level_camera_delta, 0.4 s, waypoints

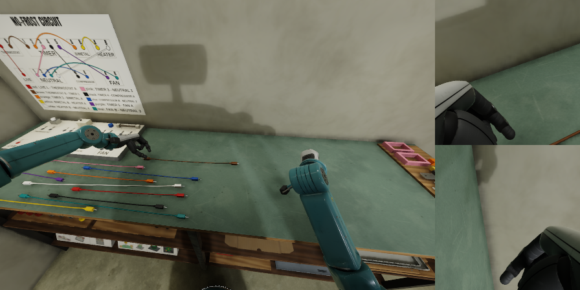R 360 411 335, 72 68 11, 9 -25 96, 14, tips 15 27 125, 15 67 125, 6 44 74. L -326 468 474, 46 89 -4, -8 0 -100, 13, tips 15 -27 124, 15 -67 126, 7 -44 74. Base. Camera 524, 0 66 75, 100 0 0

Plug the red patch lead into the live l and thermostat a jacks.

R438506528490499501500t500500500i500500500m500500500 L530498489503499547499t500500500i500500500m500500500 B500500500
